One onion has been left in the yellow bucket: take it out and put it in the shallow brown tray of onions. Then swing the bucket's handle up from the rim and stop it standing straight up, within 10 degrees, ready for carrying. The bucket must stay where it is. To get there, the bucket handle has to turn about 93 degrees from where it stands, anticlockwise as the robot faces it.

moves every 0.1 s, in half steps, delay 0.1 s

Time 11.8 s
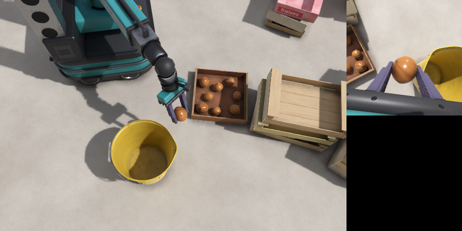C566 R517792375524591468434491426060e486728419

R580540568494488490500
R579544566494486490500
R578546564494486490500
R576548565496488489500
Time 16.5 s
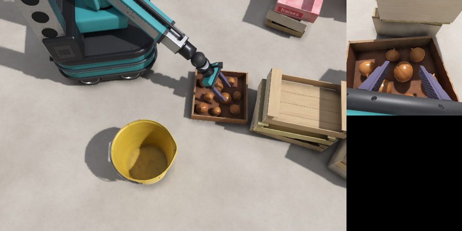C566 R577842433559576473461498408080e515779463

R455414477506504504500
R446420465508506505500
R437428453509510507500
R432434445511512506500
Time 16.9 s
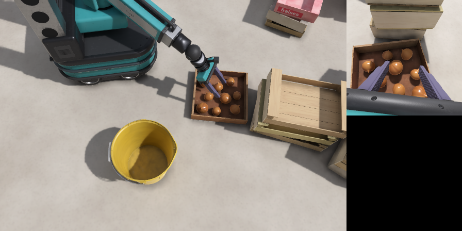C566 R567827427556579475458501409080e509766459

R430438441511512506500
R430440441511512506500
R430442441511510506500
R428444440511510506500
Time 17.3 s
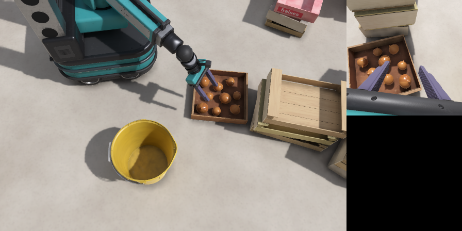C566 R552813415550584478450507414080e500752449

R424446441510512505500
R422450442510512503500
R418454443510514503500
R416456442509514501500
